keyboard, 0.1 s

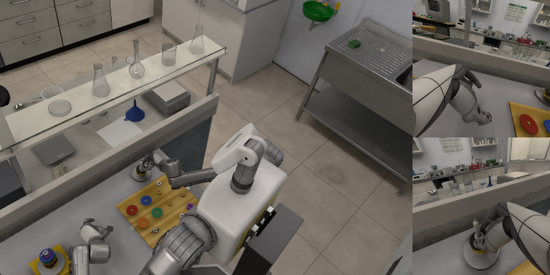R -145 1469 1081, -66 75 -5, -8 0 100, 9, tips 15 32 135, 16 67 136, 7 48 71, -11 45 63. L -283 1425 721, 26 70 66, 93 0 -36, 45, tips 12 -9 134, 16 -93 136, 7 -47 81, -11 -43 72. Camera 1523, 10 74 67, 99 -13 0

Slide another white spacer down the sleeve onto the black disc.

L> x1
